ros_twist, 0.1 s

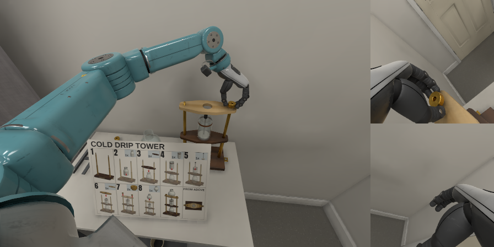R 611 -490 397, 0 0 -100, 100 -1 0, 86, tips 15 -4 124, 24 97 126, 6 97 125. L 611 153 339, 0 1 -100, -46 89 1, 25, tips 15 -27 124, 24 -67 126, 6 -67 125. Base. Head 33 42. Camera 139 45 652, 62 40 -67, 54 -84 0

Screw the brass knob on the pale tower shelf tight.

right_twist: {linear: {x: 0.000, y: 0.000, z: 0.000}, angular: {x: 0.00, y: 0.00, z: 0.00}}
right_gripper: {position: 0.086}
right_thumb: {thumb_x: 0.000, thumb_y: 0.000, thumb_z: 0.000}
right_index: {index_x: 0.000, index_y: 0.000, index_z: 0.000}
right_middle: {middle_x: 0.000, middle_y: 0.000, middle_z: 0.000}
left_twist: {linear: {x: 0.001, y: 0.004, z: -0.005}, angular: {x: 0.04, y: 0.04, z: 1.71}}
left_gripper: {position: 0.026}
left_thumb: {thumb_x: 0.000, thumb_y: 0.000, thumb_z: 0.000}
left_index: {index_x: 0.000, index_y: 0.000, index_z: 0.000}
left_middle: {middle_x: 0.000, middle_y: 0.000, middle_z: 0.000}
cmd_vel: {linear: {x: 0.000, y: 0.000}, angular: {z: 0.00}}
head: {pan: 0.00, tilt: 0.00}
